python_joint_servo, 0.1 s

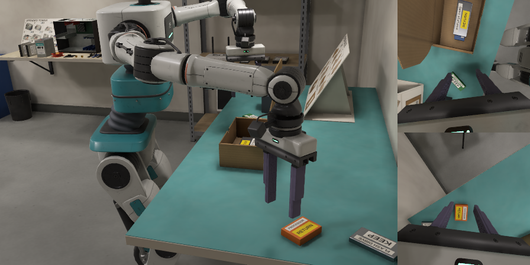R joints 95 70 -104 49 -83 85 -58, 442 -656 902, 0 0 -100, -58 81 0, 62. L joints 99 16 -95 101 -82 86 0, 401 9 949, 0 0 -100, -100 -10 0, 75. Torso joints 356. Base. Camera 326 -1420 1379, -6 92 -38, 100 5 -5
right.servo_j([1.663, 1.227, -1.807, 0.856, -1.450, 1.482, -1.004])
right.gripper.move(0.062)
left.servo_j([1.724, 0.275, -1.653, 1.755, -1.435, 1.504, -0.002])
left.gripper.move(0.075)
torso.move(0.356)
base.move(0.000, 0.000, 0.000)

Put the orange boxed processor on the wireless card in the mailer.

right.servo_j([1.662, 1.230, -1.807, 0.856, -1.449, 1.479, -1.007])
left.servo_j([1.725, 0.270, -1.653, 1.753, -1.434, 1.506, 0.000])
base.move(0.005, 0.000, 0.070)
